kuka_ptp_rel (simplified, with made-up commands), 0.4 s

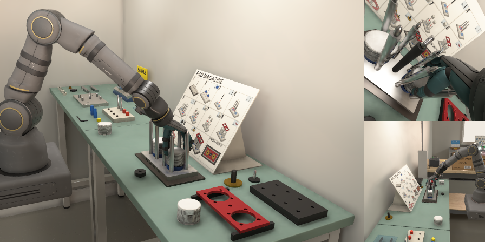R joints 27 15 0 116 44 21 -65, 483 -152 926, -1 -2 -100, 100 0 -1, 51, tips 12 7 104, 19 71 105, 5 71 105. Torso joints 526. Base. Camera 8 -1090 1340, 44 85 -29, 89 -46 3

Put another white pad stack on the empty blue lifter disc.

PTP_REL {A1 -0.20, A2 0.41, A3 0.00, A4 -0.35, A5 -0.05, A6 -0.15, A7 0.19}
GRIP(36.5)
